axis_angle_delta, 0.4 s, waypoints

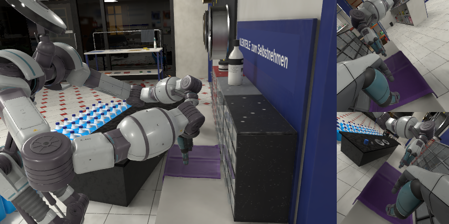R 716 -129 909, 1 7 -100, 1 100 7, 21, tips 21 29 153, 22 87 154, 9 54 93. L 716 106 910, 1 -6 -100, 0 100 -6, 20, tips 21 -30 153, 22 -87 154, 9 -55 93. Camera 765 -1116 1422, -11 95 -31, 99 10 -5

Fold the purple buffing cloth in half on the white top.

right position: -0.5 1.4 -5.4; rotation: -0.03 0.04 -1.00 4.3; gripper: 2.1; thumb: 0.0 0.0 0.0; index: 0.0 0.1 0.0; middle: 0.0 0.0 0.0
left position: 0.8 -0.9 -5.3; rotation: 0.03 0.10 -0.99 3.6; gripper: 2.1; thumb: 0.0 0.0 0.0; middle: 0.0 0.0 0.0
